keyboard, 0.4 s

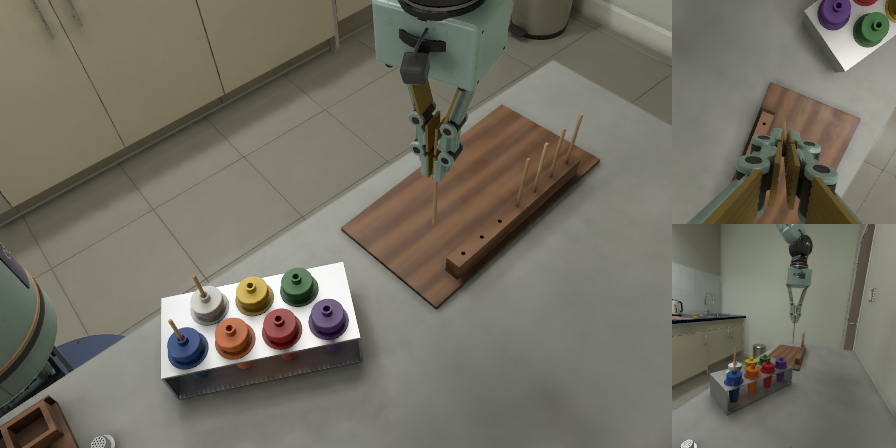R 81 565 538, 2 100 1, -83 2 56, 4. Base. Camera 1633, -7 79 61, 100 9 0

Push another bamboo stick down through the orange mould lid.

> a81 r11 s42 x4
